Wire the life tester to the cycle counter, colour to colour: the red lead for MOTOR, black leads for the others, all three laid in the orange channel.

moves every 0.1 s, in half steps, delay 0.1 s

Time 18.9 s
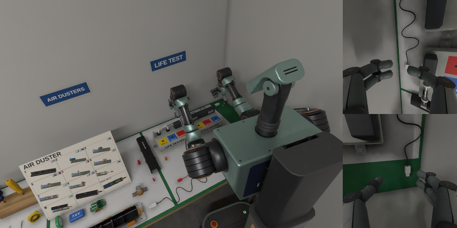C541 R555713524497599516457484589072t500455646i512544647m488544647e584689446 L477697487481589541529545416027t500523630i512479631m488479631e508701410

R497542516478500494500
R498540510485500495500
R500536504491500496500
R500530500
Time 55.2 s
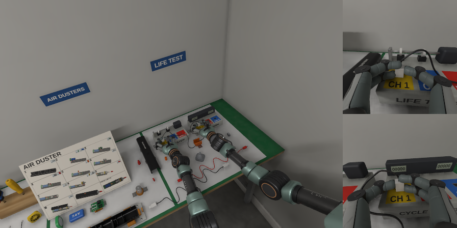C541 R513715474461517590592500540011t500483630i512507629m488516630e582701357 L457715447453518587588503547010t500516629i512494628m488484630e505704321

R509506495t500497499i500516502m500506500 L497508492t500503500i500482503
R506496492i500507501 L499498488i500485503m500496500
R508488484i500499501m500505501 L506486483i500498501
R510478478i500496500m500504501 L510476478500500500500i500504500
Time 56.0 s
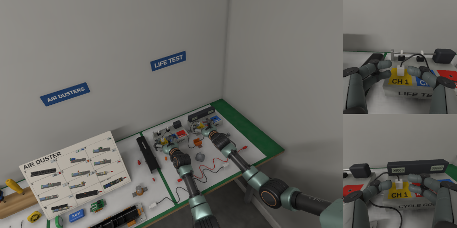C541 R516710469462521590592498539029t500477629i512522630m488524631e583709351 L458710442453522586588505547029t500523630i512477631m488476631e509710317

R533442471489496473500t500501499i500499499m500499499 L504442458472506507500t500499499i500501499m500501499
R546448464487492465500t500506497i500495498m500496498 L507446446466508511500t500495497i500505498m500505498
R561458449487488457500t500500499i500499500m500499500 L513458429457512515500t500500499i500501500m500501500
R573474439486486449500t500504499i500495499m500495499 L520472414451516519500t500496498i500505498m500505498
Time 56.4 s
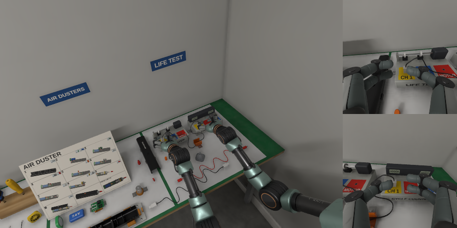C541 R523699463464535586589484543024t500479628i512520630m488521630e582710350 L459699433455536582589518541024t500521629i512480630m488479630e510711317

R584490429484482444500t500500502i500500501m500499501 L523488403445520523500t500500502i500500501m500501501
R593498424483478441500t500503500i500498500m500497500 L525500395443524522500t500498500i500503500m500503500
R597504420481474441500t500499501i500502501m500501501 L527504389442528521500t500502501i500499501m500499501
R594504420481470442500t500499501 L527504391444530520500t500501501i500499501m500499501
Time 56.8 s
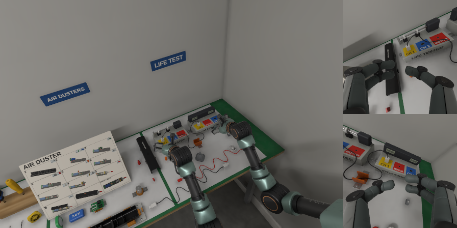C541 R541696448471557577570458558019t500481629i512517630m488518630e584713348 L464696413459558570589543516019t500519629i512483630m488482630e512713316

R583504431482472449500 L523502403450530517500
R574502440483474457500 L519504416457526513500
R553502457487482467500 L513504440467520509500
R537500473492488479500 L510502460478512505500
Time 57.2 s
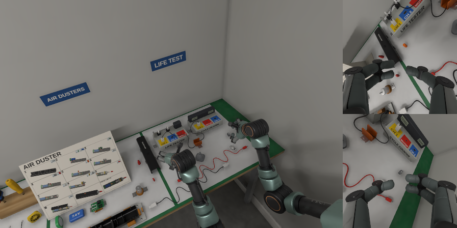C541 R559697433480575564537446575021t500481629i512518630m488518630e589715349 L470697392464576555582554479021t500520629i512482631m488482631e514713315

R517500488496494489500 L503500479488506501500
hold
R501498498
R501498498
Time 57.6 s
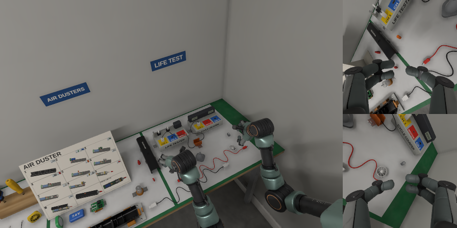C541 R563697429484578560527445579021t500481629i512519630m488519630e590715350 L471697386466580549579553469021t500520629i512482631m488482631e514713315

L501498498
hold
R500500500
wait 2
R501500498
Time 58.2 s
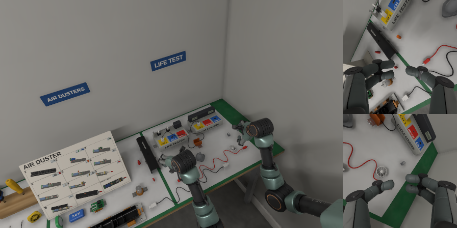C541 R563698429484579560527445579021t500481629i512519630m488519630e590715350 L471697387466580549579552469021t500520629i512482631m488482631e514713315

hold
hold
B496497500
B487490501
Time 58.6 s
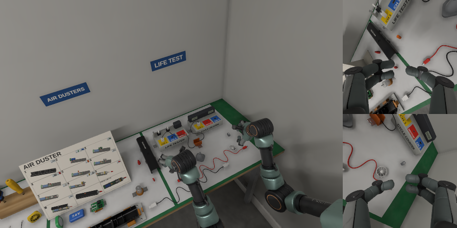C541 R563698429484579560528445579021t500481629i512519630m488519630e590716350 L471697387466580549579552469021t500520629i512482631m488482631e514713315

B474480503
B466474504
R510494493 B465474503
B474480502
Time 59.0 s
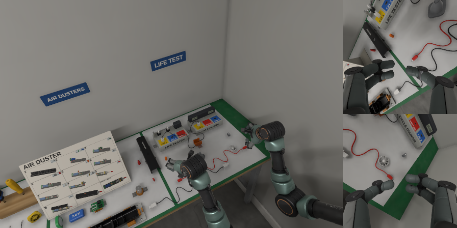C541 R572698424484579560527445579021t500481630i512519630m488519630e599716345 L480698380466581548580552469021t500520629i512482631m488482631e524713309

B488491501
hold
hold
hold
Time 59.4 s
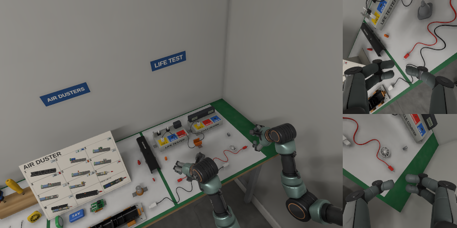C541 R579698420484579559527445579021t500481630i512519630m488519630e607715341 L487698376465581548579552469021t500520629i512482631m488482631e532713305

hold
hold
hold
hold
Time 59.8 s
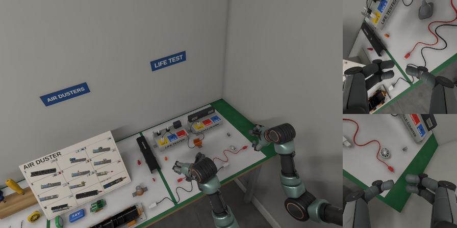C541 R580698419484578560527445579021t500481630i512519630m488519630e606715341 L488697376465580548579553470021t500520629i512482631m488482631e531713305

hold
hold
R500500500499498497500 L500500500497502501500
R497504501496494494500 L499504502495506502500
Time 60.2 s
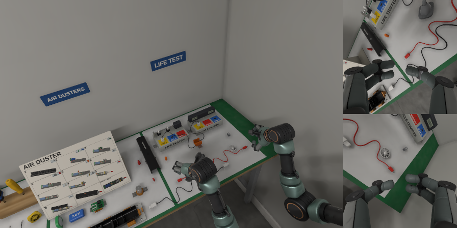C541 R579698420484579560526445579021t500481630i512519630m488519630e607715341 L487697376466581548579552469021t500520629i512482631m488482631e531713305

R493512506494488489500 L498512508489512504500
R491516509492482483500 L497518512485518504500
R488520512490476480500 L495522515480522504500
R487522514488474479500 L494524517476524504500
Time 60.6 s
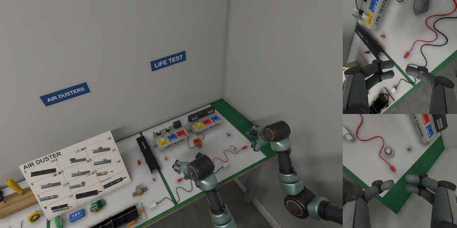C541 R578701421486583554513447584021t500481630i512519630m488519630e607714343 L487701378468584544574551457021t500520629i512482631m488482631e529712306

R487526514486472478500 L496526518474526503500
R485524513486472478500 L496524518475528502500
R484524515485472480500 L496524518473528501500
R484524515485472480500 L493526519474528499500
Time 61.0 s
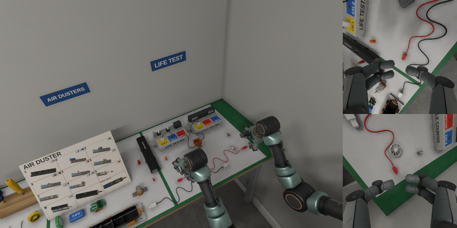C541 R575707425491590542487457589021t500481630i512519630m488519630e606709347 L486707382474591533562542434021t500520629i512482631m488482631e525708308

R487526514482472481500 L493528519473528496500
R490528513478472481500 L494530517472528494500
R492532512475476482500 L494532513472524494500
R495534511473480483500 L492534507471518491500
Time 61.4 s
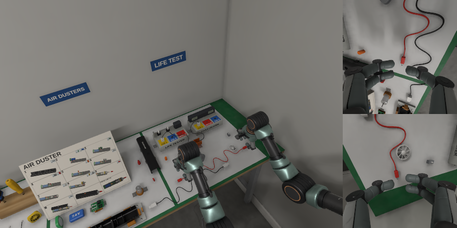C541 R572714428497596527463474589021t500481630i512519630m488519630e606702352 L484714386482597517548524416021t500520629i512482631m488482631e519700312

R500534509474486486500 L494534504474512490500
R504532506475490488500 L494532499476510489500
R504524502482496492500 L496524498484506492500
R503512499489498495500 L497512496491502496500
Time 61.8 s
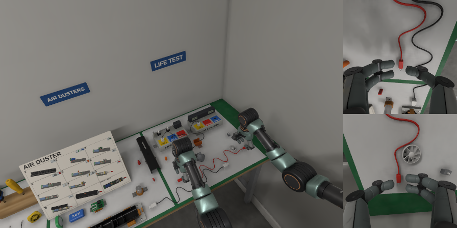C541 R572721429506600508453496588021t500481630i512519630m488519630e606690358 L483721387490600499541503409021t500520629i512482631m488482631e515689315

R502504496495498497500 L502504496497500496500
L502500496
L501498498500500500500
hold
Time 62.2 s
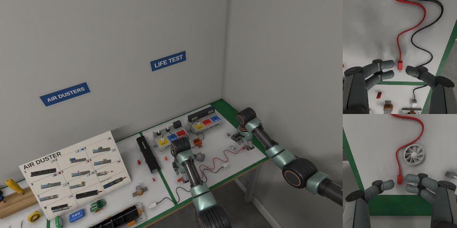C541 R572723429508600504452500588021t500481630i512519630m488519630e606686360 L483723387492600497541500409021t500520629i512482631m488482631e513686316

hold
L502498496
hold
R502498496
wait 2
R504502497500502500500 L502502496
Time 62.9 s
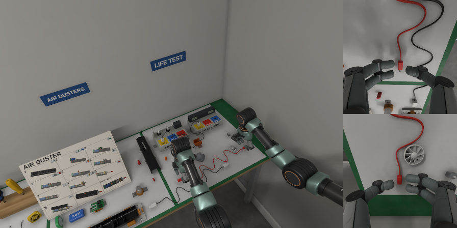C541 R572723429508600504452500588021t500481630i512519630m488519630e606686360 L483723387492600496541500409021t500520629i512482631m488482631e513685316

R504508497 L502508496
R505516498500504500500 L500514496
R506522496500504500500 L500520496
R508524497500504500500 L499524493500498500500
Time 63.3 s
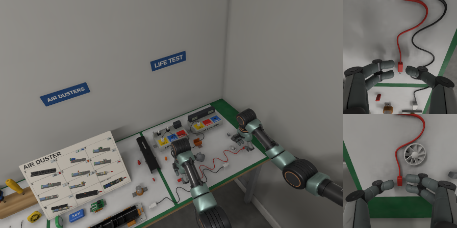C541 R573725429508600504454500589021t500481630i512519630m488519630e606687360 L483725387492600497541500409021t500520629i512482631m488482631e514687316

R507522499500504500500 L499524493
R506518501 L498516495
R507514499502502501500t500505500i500496500m500496500 L497512496t500495500i500504500m500504500
R505508498m500495500 L497508496i500505500m500505500
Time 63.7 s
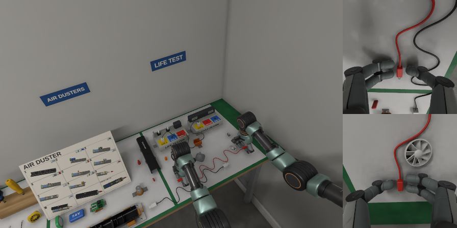C541 R574730430508600504456500590021t500481630i512518630m488518631e607690359 L482730386492600496541500409021t500520629i512482631m488482631e514689315

R504504497t500505500i500496501m500495500 L498504495t500495500i500505500m500505500
Rt500503500i500496501m500495500 Lt500497500i500504501m500505500
Rt500502500i500496501m500495500 Lt500497500i500504501m500505500
Rt500503500i500496501m500495500 Lt500497500i500504501m500505500
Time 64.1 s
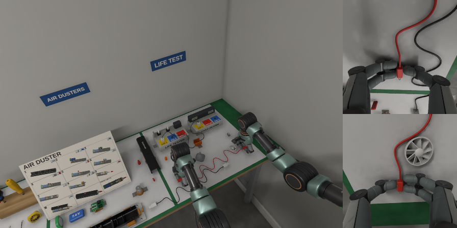C541 R574731430507600504456499590011t500486629i512515630m488513631e607691359 L482731386492600497541500409011t500514629i512487630m488487631e513690315

Rt500498500i500496501m500501500 Lt500502500i500504501m500500499
Ri500496501 L502504496i500505501
Ri500496500m500501499 Li500505500m500499499
Ri500496501 Li500505500
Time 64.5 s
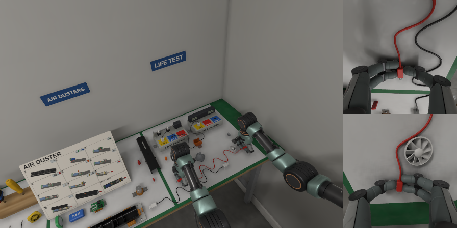C541 R574731430507600505456499590009t500485629i512510630m488513631e607691359 L482731386492600497541500409009t500515629i512491630m488488630e513689315

Rt500501500i500501501 Li500505500
Rt500504499i500499500m500497499
Rt500507497i500497498m500495498 Li500504500
Rt500508496i500495498m500494497 Li500505500
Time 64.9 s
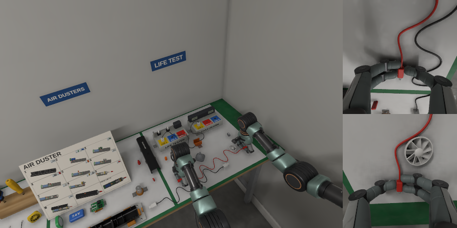C541 R574731430507600504456499590007t500486629i512510630m488512630e607691359 L482731386492600497542500409008t500516629i512494630m488488630e513690315

Ri500494498m500494497
Rt500508496i500493498m500493497 Li500505500
R502498496t500512493i500491496m500490495 L503500495t500496498i500502499m500502499
R502492496i500490495m500489494 L502496496t500491496i500505497m500506498
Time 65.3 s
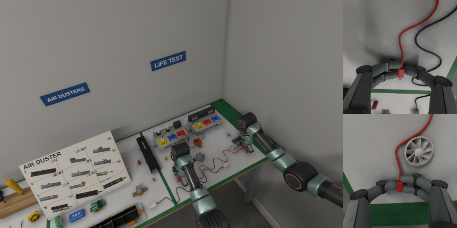C541 R574731430507600504456499590005t500488629i512508629m488511630e607691359 L482731386492600497542500409008t500517630i512496631m488488630e513689315

R502482496504504502500t500513492 L502484496504498502500t500486492i500509494m500510495
R502468496509508504500m500488494 L502470496509492504500t500487493
R503454495515516509500 L503454495519484507500i500510494
R503442495524526515500 L503442495527474508500t500488493m500509495
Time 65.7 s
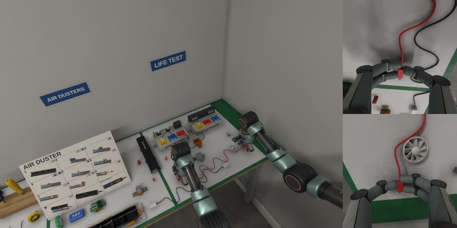C541 R574726430505600508460495592004t500488629i512507629m488512630e607692358 L482727386490600501545505411003t500513629i512496630m488489630e514691314

R503434495531536523500 L503432495538466509500t500487492m500510495
R503428493537542530500 L503426495547460509500i500510494
R503428493537542535500 L503430493550458506500t500486492i500511494m500511495
R503430495536542541500 L503430493552456502500t500486491i500511493
